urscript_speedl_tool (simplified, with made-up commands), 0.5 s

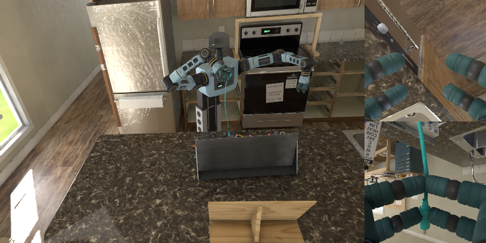R 232 661 1453, 59 58 -56, 69 0 72, 0, tips 19 -4 108, 19 6 108, -19 9 107, -19 -10 107. L 802 927 1724, -1 100 0, 63 0 78, 35, tips 19 26 110, 19 -26 110, -19 -25 110, -19 26 111. Base. Camera 1146, -5 54 84, 100 8 0

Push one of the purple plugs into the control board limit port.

right: speedl(in_tool([0.000, 0.000, 0.000, 0.00, 0.00, 0.00]), a=5)
right: rq_move(254)
right: set_thumb([0.000, 0.000, 0.000])
right: set_index([0.000, 0.000, 0.000])
right: set_middle([0.000, 0.000, 0.000])
right: set_ring([0.000, 0.000, 0.000])
left: speedl(in_tool([0.000, 0.000, 0.000, 0.00, 0.00, 0.00]), a=5)
left: rq_move(175)
left: set_thumb([0.000, 0.000, 0.000])
left: set_index([0.000, 0.000, 0.000])
left: set_middle([0.000, 0.000, 0.000])
left: set_ring([0.000, 0.000, 0.000])
set_base([0.000, 0.000, 0.000])
